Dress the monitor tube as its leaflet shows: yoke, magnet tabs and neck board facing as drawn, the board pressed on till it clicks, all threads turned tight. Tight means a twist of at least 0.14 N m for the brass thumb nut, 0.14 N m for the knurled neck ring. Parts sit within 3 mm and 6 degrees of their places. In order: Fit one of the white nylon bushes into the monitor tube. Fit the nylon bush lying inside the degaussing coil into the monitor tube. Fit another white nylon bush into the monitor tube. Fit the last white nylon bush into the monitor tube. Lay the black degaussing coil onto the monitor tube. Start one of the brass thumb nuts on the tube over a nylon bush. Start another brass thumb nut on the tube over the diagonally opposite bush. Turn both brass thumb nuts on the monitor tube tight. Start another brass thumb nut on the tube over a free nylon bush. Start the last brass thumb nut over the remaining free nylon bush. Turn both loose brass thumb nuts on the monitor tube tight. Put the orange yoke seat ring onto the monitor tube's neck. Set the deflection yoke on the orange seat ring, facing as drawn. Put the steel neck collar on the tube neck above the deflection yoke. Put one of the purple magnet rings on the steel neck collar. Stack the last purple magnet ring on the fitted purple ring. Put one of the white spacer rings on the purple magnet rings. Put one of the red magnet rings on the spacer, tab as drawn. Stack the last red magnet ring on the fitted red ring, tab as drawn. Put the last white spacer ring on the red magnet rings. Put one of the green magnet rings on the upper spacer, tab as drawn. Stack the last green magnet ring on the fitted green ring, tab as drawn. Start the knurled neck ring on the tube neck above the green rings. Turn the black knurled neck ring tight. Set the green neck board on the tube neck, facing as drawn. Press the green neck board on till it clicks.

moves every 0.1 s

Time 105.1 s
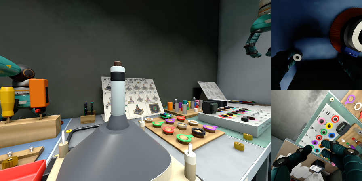C502 R638464349512598517409504541020t500481645i512518646m488518646e621445275 L382544344500600500595500532096t500557646i512444647m488444646e381467272 E493502

Lt500500499i500501500m500501500
Lt500495500i500504500m500504500
Lt500496500
Li500502500
Lt500493501i500505501m500505501
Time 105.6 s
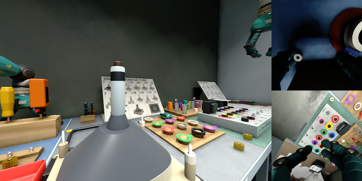C502 R638464349512598517409504541020t500481645i512518646m488518646e621445275 L382544344500600500595500532089t500553645i512447647m488447646e381467272 E493502

Lt500501500i500502500m500502500
Lt500496500i500506500m500506500
Lt500502500i500499500m500499500
Lt500498500i500502500m500501500
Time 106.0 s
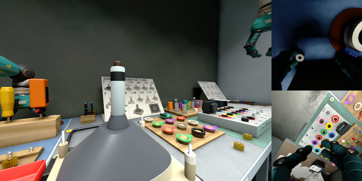C502 R638464349512598517409504541020t500481645i512518646m488518646e621445275 L382544344500600500595500532084t500551646i512450647m488450647e381467272 E493502

Lt500499500i500502500m500502500
Lt500494500i500506500m500507500
Lt500498500i500502500m500502500
Lt500493500i500505500m500505500
Lt500501500i500501500m500501500
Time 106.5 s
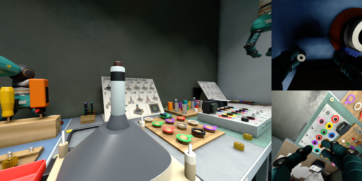C502 R638464349512598517409504541020t500481645i512518646m488518646e621445275 L382544344500600500595500532075t500547646i512455647m488455647e381467272 E493502

Lt500497500i500505500m500505500
Lt500501500i500499500m500499500
Lt500498500i500501500m500501500
Li500502500m500502500
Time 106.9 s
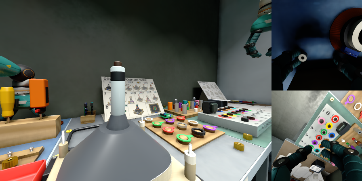C502 R638464349512598517409504541020t500481645i512518646m488518646e621445275 L382544344500600500595500532071t500545646i512457647m488457647e381467272 E493502

Lt500494500i500506500m500506500
Lt500500499i500500499m500501500
Lt500495500i500504500m500504500
Lt500498500i500501500m500501500
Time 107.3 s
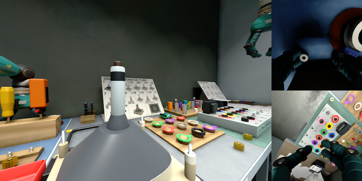C502 R638464349512598517409504541020t500481645i512518646m488518646e621445275 L382544344500600500595500532063t500541646i512460646m488461647e381467272 E493502

Lt500495500i500504500m500503500
hold
Lt500496500i500504500m500504500
Lt500499500i500501500m500501500
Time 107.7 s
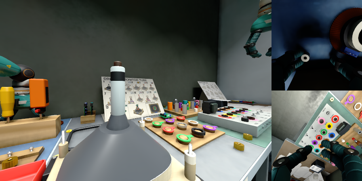C502 R638464349512598517409504541020t500481645i512518646m488518646e621445275 L382544344500600500595500532056t500537646i512464647m488464647e381467272 E493502

Lt500497500i500503500m500503500
Lt500496500
Lt500498500
Lt500495499i500504499m500504499
